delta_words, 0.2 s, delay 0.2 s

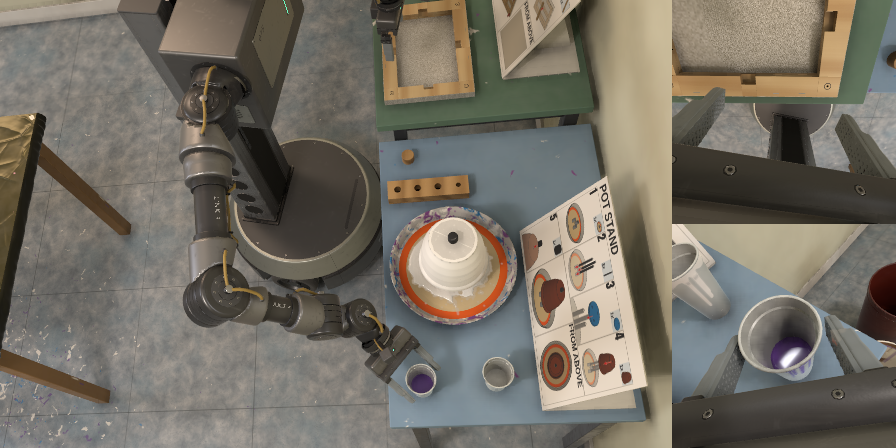R -50 1479 279, 62 57 -54, -66 0 -75, 77. L -70 1335 1090, 0 100 0, -21 0 -98, 110. Camera 1549, -14 90 40, 99 16 0

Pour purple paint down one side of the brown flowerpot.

R right 8 down 23 near 6 tipaway 0 close 3 L right 0
